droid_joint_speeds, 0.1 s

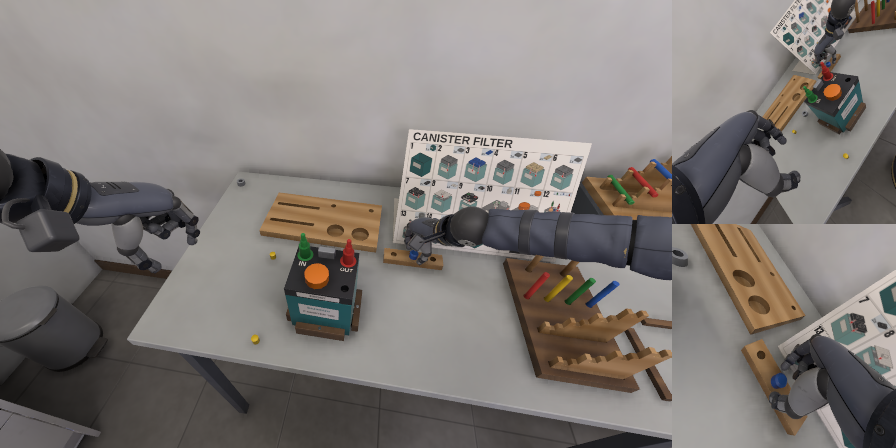R joints 80 55 -108 98 47 -36 53, 576 -254 35, 0 0 -100, 97 26 0, 21, tips 15 21 124, 16 73 125, 6 43 74, -10 40 66, -22 39 60. L joints 64 67 -43 132 85 -79 21, 420 200 292, 0 0 -100, -76 65 0, 28, tips 15 -17 124, 15 -77 125, 7 -44 74, -10 -40 66, -21 -39 59. Torso joints 768. Base. Head -6 46. Camera 131 -8 621, 69 -7 -72, -10 -99 0

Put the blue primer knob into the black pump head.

[0.00, 0.00, 0.00, 0.00, 0.00, 0.00, 0.00, 0.81, -0.002, 0.057, 0.000, -0.009, -0.021, 0.000, 0.000, 0.000, 0.000, 0.000, 0.000, 0.000, 0.000, 0.000, 0.000, 0.00, 0.00, 0.00, 0.00, 0.00, 0.00, 0.00, 0.71, 0.000, 0.000, 0.000, 0.000, 0.000, 0.000, 0.000, 0.000, 0.000, 0.000, 0.000, 0.000, 0.000, 0.000, 0.000, 0.000, 0.000, 0.000, 0.00, 0.00, 0.00]
